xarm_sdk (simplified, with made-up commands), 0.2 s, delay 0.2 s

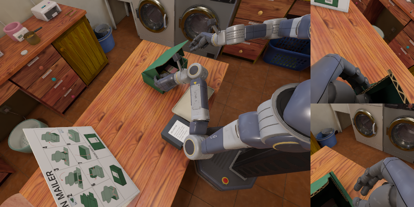R 519 -119 980, 52 44 -73, 58 -81 -8, 9, tips 15 35 124, 24 59 126, 6 59 125, -10 40 63, -21 39 57. L 569 121 934, 80 -29 -52, -19 -95 25, 0, tips 14 -37 124, 23 -51 125, 5 -51 125, -10 -42 56, -22 -41 51. Base. Camera 200 472 1550, 39 -31 -87, -75 -65 -10
right.set_servo_cartesian([518.7, -119.5, 980.3, -173.8, -42.6, 31.3])
right.set_gripper_position(80)
right.move_thumb(15.5, 34.9, 124.1)
right.move_index(23.8, 58.9, 125.7)
right.move_middle(6.3, 58.8, 125.4)
right.move_ring(-9.9, 40.3, 63.4)
right.move_little(-21.3, 39.4, 57.5)
left.set_servo_cartesian([569.0, 121.2, 934.0, 154.9, -54.6, 9.8])
left.set_gripper_position(0)
left.move_thumb(13.8, -37.4, 123.9)
left.move_index(23.1, -50.6, 124.7)
left.move_middle(5.2, -51.2, 125.4)
left.move_ring(-9.8, -42.4, 56.1)
left.move_little(-21.8, -41.4, 51.3)
base.move(0.0, 0.0, 0.0)

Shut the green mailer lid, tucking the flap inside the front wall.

right.set_servo_cartesian([502.6, -89.6, 1029.0, -177.6, -32.6, 47.3])
right.set_gripper_position(77)
right.move_thumb(15.3, 35.0, 124.1)
right.move_index(23.6, 59.0, 125.7)
right.move_middle(6.3, 58.7, 125.6)
right.move_ring(-9.9, 39.9, 66.2)
right.move_little(-21.4, 39.5, 59.2)
left.set_servo_cartesian([569.5, 120.5, 931.6, 155.1, -54.1, 9.2])
left.move_thumb(15.7, -61.9, 113.8)
left.move_index(21.1, -42.5, 121.4)
left.move_middle(5.0, -36.9, 116.4)
left.move_ring(-9.9, -42.6, 55.8)
left.move_little(-21.5, -41.4, 51.3)
base.move(-0.2, 0.0, 0.0)
